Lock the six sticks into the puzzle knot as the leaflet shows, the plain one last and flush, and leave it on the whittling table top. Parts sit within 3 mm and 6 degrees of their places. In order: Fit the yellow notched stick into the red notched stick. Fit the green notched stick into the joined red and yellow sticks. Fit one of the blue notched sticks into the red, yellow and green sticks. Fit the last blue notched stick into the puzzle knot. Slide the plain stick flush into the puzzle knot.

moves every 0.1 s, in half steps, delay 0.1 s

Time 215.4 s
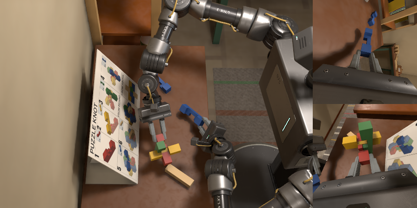C560 R510885430519567428406491466027e524813533 L550891451475552582538428558026e558857330

L482470459482496461500
L480468463480496463500
L478466467480496465500
L479466469478496465500
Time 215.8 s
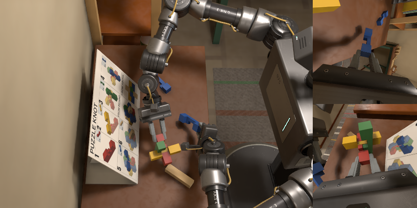C560 R510885430519567428406491466027e524813533 L546885442489566575516427566026e553837328

L479464471476496465500
L477464473476494467500
L475464475476494467500e487424529
L475464477475494469500e486428537
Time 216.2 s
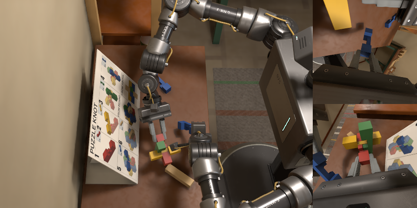C560 R510885430519567428406491466027e524813533 L542878436505577563497437577026e550821331

L475462477475492469500
L475460479475492469500
L473464479475492471500
L463472478477492477500
